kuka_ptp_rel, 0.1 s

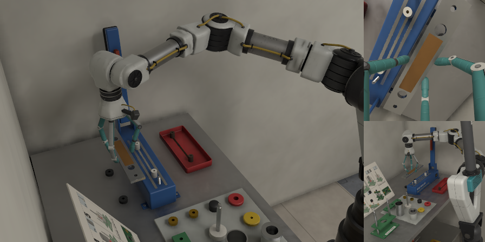R joints 113 48 -107 76 102 -88 26, 692 -390 134, 0 0 -100, 100 1 0, 48, tips 0 -38 199, 24 14 199, -21 14 199. Torso joints 269. Base. Camera 916 564 918, -34 -75 -57, -91 42 -1

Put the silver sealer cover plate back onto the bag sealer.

PTP_REL {A1 0.72, A2 2.43, A3 -0.19, A4 4.11, A5 -0.42, A6 0.00, A7 1.70}
GRIP(32.3)
